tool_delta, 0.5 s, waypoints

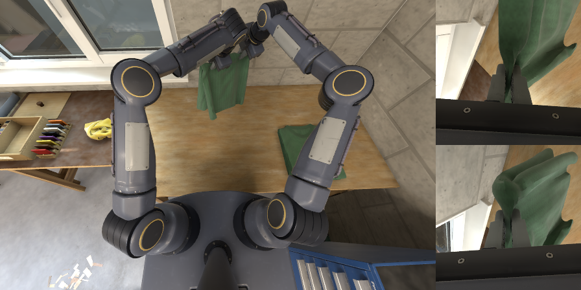R 102 418 686, -28 83 48, 41 56 -72, 8. L -23 419 614, -28 83 48, 41 56 -72, 7. Base. Head -2 61. Camera 1585, 0 88 48, 100 0 0

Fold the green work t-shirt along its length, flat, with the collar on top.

R498499500500500500498 L498499501500500500498 B507471443 E500500
